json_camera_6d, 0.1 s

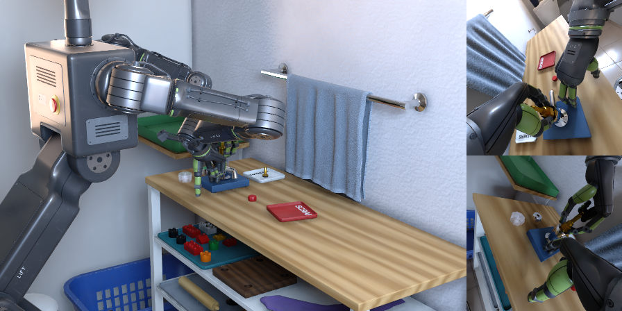R -77 86 2042, 2 94 34, 40 -32 86, 92, tips 15 -7 124, 24 101 125, 6 101 125, -10 40 66, -21 39 60. L -33 -9 2118, 0 96 29, -76 -19 62, 19, tips 16 -30 124, 24 -64 125, 6 -64 125, -9 -40 58, -21 -40 52. Base. Camera 681, 0 -96 -28
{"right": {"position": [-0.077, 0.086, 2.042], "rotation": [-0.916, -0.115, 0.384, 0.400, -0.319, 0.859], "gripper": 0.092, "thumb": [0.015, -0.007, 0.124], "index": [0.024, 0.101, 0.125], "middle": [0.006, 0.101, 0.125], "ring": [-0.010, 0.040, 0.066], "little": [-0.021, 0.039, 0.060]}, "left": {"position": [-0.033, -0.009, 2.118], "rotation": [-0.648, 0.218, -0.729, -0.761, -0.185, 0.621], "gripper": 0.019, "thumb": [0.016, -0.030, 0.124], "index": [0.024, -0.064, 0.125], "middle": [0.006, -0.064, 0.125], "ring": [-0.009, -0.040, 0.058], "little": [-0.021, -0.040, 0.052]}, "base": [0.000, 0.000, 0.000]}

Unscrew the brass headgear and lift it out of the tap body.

{"right": {"position": [-0.078, 0.092, 2.041], "rotation": [-0.916, -0.119, 0.384, 0.402, -0.294, 0.867], "gripper": 0.090, "thumb": [0.015, -0.007, 0.124], "index": [0.024, 0.101, 0.125], "middle": [0.006, 0.096, 0.126], "ring": [-0.010, 0.040, 0.066], "little": [-0.021, 0.039, 0.060]}, "left": {"position": [-0.032, -0.010, 2.120], "rotation": [-0.450, 0.259, -0.855, -0.893, -0.130, 0.431], "gripper": 0.004, "thumb": [0.017, -0.047, 0.118], "index": [0.022, -0.054, 0.122], "middle": [0.006, -0.054, 0.121], "ring": [-0.010, -0.040, 0.058], "little": [-0.021, -0.041, 0.052]}, "base": [0.000, 0.000, 0.000]}
